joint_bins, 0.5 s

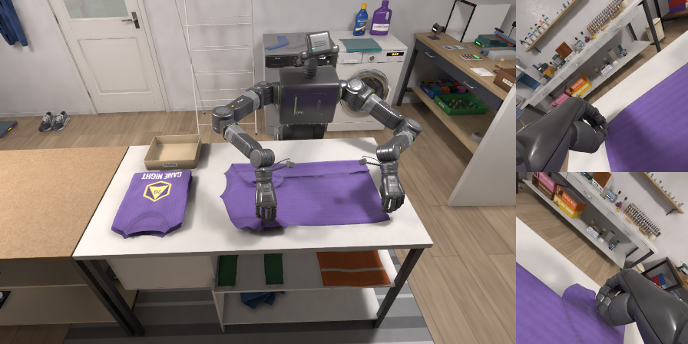R joints 103 37 -96 73 -110 54 -141, 702 -220 76, 6 0 -100, 99 9 6, 0, tips 16 44 121, 20 59 125, 4 56 124, -12 54 121, -27 56 109. L joints 73 44 -60 93 41 -69 45, 648 235 38, 14 0 -99, -99 1 -14, 0, tips 15 -47 121, 21 -56 125, 4 -55 124, -13 -52 122, -27 -54 109. Torso joints 184. Base. Camera 1432 -255 925, -76 -1 -65, 2 100 -3

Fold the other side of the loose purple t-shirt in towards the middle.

138 151 128 178 105 139 164 0 128 128 128 128 128 128 128 128 128 128 128 128 128 128 128 118 138 130 149 106 137 145 0 129 115 124 127 136 126 128 133 127 128 128 128 128 128 128 128 128 128 128
